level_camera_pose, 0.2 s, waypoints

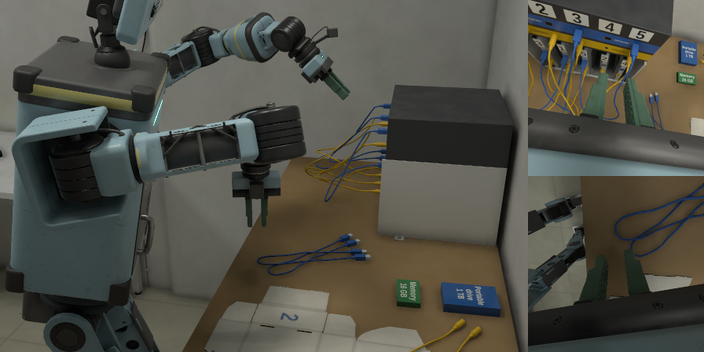R -27 666 1310, 0 100 -1, 100 0 6, 22. L 201 422 1555, 69 71 -17, -24 0 -97, 22. Base. Camera 1632, -1 39 92, 100 2 0
R493667577500600499600500506022 L550606639569571483476500403022 B500500500

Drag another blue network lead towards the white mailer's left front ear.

R493678578500600499600500508022 L550605639
